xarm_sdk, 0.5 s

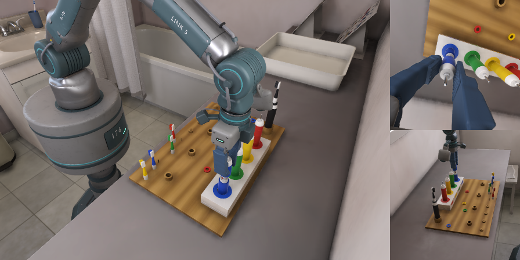R 636 -192 164, 1 3 -100, 30 95 3, 27. Camera 667 -602 616, -21 73 -65, 96 28 0
arm.set_servo_cartesian([636.0, -192.3, 164.0, 178.4, 0.0, 162.5])
arm.set_gripper_position(252)

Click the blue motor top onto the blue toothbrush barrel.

arm.set_servo_cartesian([635.8, -190.1, 163.0, 178.4, 0.0, 162.5])
arm.set_gripper_position(2)
